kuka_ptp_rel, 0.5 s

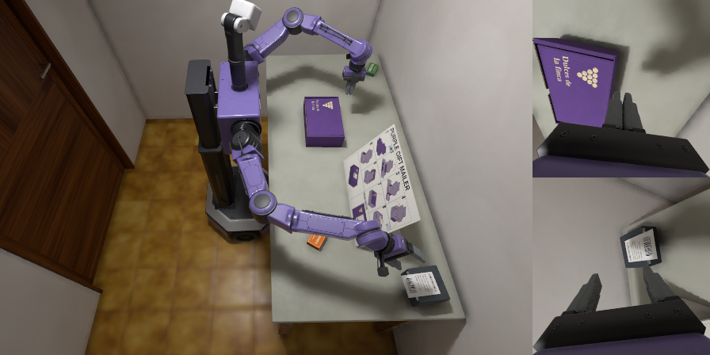R joints 118 84 71 66 -77 -55 -88, 589 -715 206, 75 -25 -60, -63 -2 -78, 73. L joints 124 25 58 76 -19 -98 -24, 563 129 163, -6 -11 -99, 100 -6 -6, 7. Torso joints 619. Base. Camera 122 -993 1193, 2 53 -85, 100 -5 -1

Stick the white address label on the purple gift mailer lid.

R: PTP_REL {A1 -3.98, A2 0.09, A3 -2.67, A4 -5.55, A5 7.20, A6 9.57, A7 -11.84}
L: PTP_REL {A1 0.02, A2 0.08, A3 0.00, A4 0.07, A5 -0.03, A6 0.03, A7 -0.02}
L: GRIP(8.3)
